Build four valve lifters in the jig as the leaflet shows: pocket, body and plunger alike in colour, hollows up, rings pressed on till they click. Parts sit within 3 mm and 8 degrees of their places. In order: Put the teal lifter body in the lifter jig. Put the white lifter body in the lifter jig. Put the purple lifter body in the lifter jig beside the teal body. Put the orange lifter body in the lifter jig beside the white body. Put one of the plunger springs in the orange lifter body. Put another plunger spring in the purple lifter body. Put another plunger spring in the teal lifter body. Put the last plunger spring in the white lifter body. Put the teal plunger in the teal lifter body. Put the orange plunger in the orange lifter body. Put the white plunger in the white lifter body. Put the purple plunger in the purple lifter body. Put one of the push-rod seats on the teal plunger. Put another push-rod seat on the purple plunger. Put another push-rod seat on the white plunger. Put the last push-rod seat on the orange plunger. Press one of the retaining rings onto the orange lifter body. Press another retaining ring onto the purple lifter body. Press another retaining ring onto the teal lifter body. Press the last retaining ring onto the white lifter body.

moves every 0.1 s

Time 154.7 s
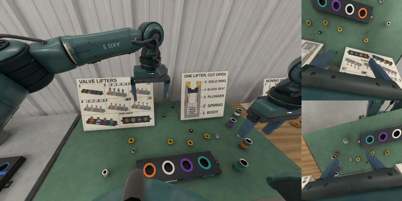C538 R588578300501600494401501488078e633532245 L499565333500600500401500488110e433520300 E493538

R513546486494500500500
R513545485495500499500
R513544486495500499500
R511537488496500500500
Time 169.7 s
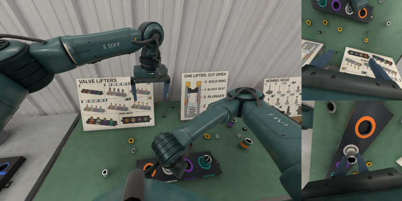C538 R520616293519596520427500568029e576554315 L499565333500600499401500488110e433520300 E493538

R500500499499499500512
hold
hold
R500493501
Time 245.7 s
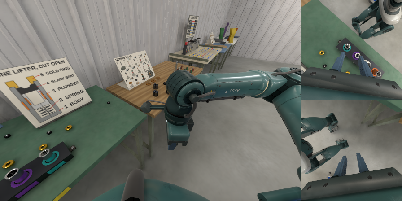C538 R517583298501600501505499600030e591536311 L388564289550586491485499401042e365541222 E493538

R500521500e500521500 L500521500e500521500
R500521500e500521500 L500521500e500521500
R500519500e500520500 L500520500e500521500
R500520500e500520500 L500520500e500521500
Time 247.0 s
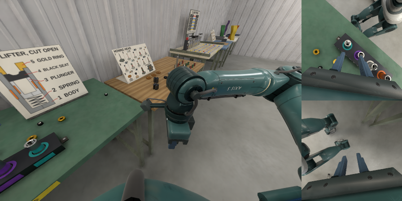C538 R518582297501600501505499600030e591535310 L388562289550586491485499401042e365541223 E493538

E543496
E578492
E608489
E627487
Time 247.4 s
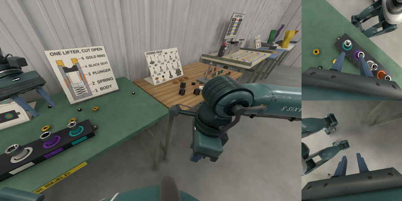C536 R539582288501600501537499593030e612536277 L414563322544586476454499411042e371541267 E512536

E630487
E617488
E588491
hold
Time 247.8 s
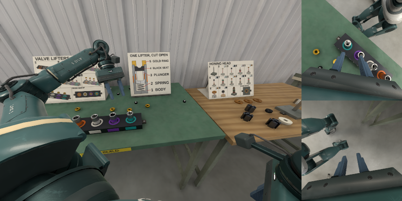C533 R562583264502600500575499566030e622537220 L466564351528586458419499442042e403543321 E539533

hold
hold
hold
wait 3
B501501500
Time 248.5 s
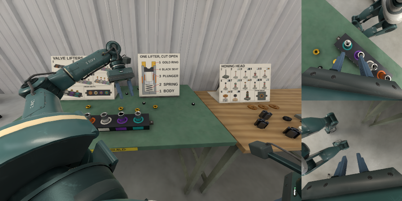C533 R563583261502600500578499562030e621537214 L472564352526586457416499446042e407543326 E542533

B506506500
B515514500
B524522501
B530528501
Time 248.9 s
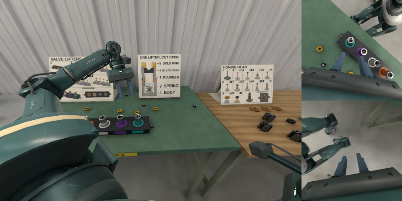C533 R563583261502600501578498562030e621537216 L472564352526587457416499446042e407543328 E542533

B534531501
B534531500
B530527500
B524522501
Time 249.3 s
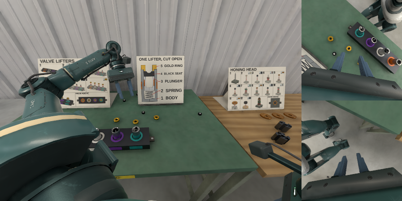C533 R563583260502600500578499562030e621537216 L472564352526586457416499446042e407543328 E542533

B516514501
hold
hold
hold
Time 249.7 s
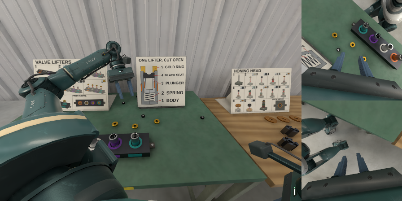C533 R563583261502600500578499562030e621537214 L472564352526586457416499446042e407543326 E542533

hold
hold
hold
hold
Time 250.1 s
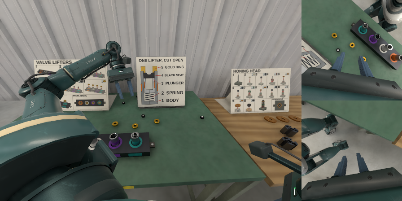C533 R563583261502600500578499562030e621537214 L472564352526586457416499446042e407543326 E542533

L498498515500494500500
L496495530499487499500
L496494539498484499500
L496494542499482499500
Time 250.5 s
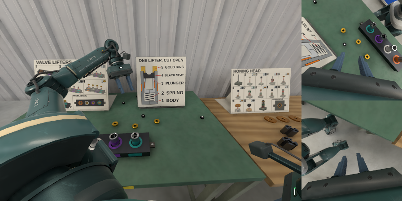C533 R563583261502600500578498562030e621537214 L471562365534585461427498432042e410542328 E542533

L496493545499482498500
L495492547499482498500
L497493549499481498500
L501494550499481498500
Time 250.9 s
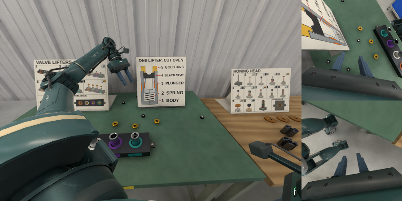C533 R563583261502600500578498562030e621537214 L469559385547583470448499415042e418540334 E542533

L506496550499481498500
L513499549500482497500
L521505547500482496500
L528512543499483495500
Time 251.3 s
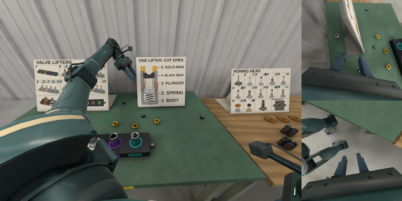C533 R563583261502600500578498562030e621537214 L474559403556581481469499405042e433537342 E542533

L535521534499486493500
L538529525499490491500
L540532517499493489500
L542533510499495488500
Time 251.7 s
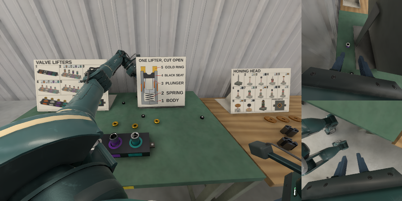C533 R563583261502600500578498562030e621537214 L491572414569571489485499401042e446541346 E542533

L544530505499497488500
L545525502498498488500
L542518500499498490500
L533511499500499493500
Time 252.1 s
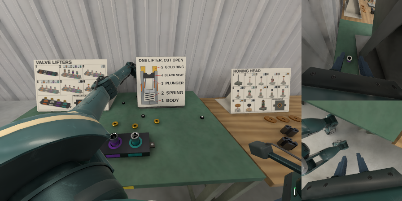C533 R563583260502600500578499562030e621537214 L509582415580559490488499401042e451550347 E542533

L518504499500500496500
hold
hold
L500500500
L500502500
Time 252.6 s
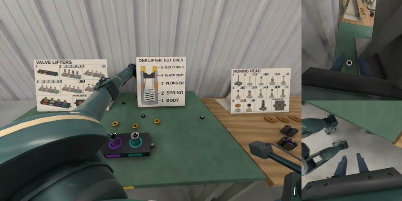C533 R563583261502600500578499562030e621537214 L512582415581557489487500401042e453551347 E542533

L501509500
L501516501500500500494
L501519501
L500517500500500500489
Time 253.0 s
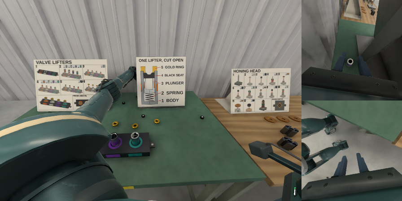C533 R563583260502600500578499562030e621537214 L512588415581557489487500401036e455553347 E542533

L499513500
L500508500
L501503500
L500501500
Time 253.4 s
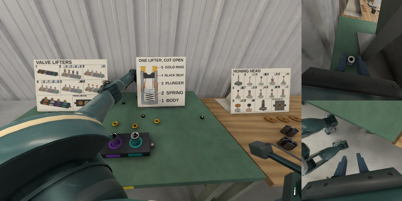C533 R563583261502600500578499562030e621537214 L512591415581557489487500401029e456555347 E542533

L499501500
L499501500500499500471
L500500500
hold
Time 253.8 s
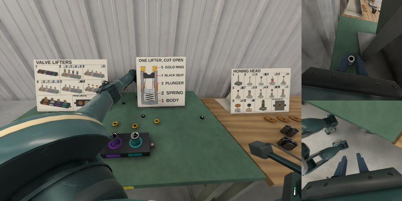C533 R563583261502600500578499562030e621537214 L512592415581557490488500401020e454556346 E542533

hold
hold
hold
L494487501500500501500
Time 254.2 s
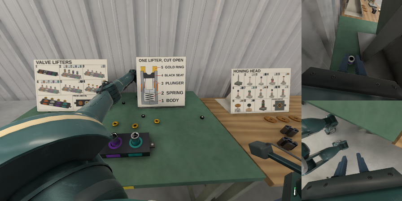C533 R563583260502600500578499562030e621537214 L512591415581558490488499401019e454555346 E542533

L486474501500501504500
L472466502501501508500
L462465501501501511500
L455465500502501512500
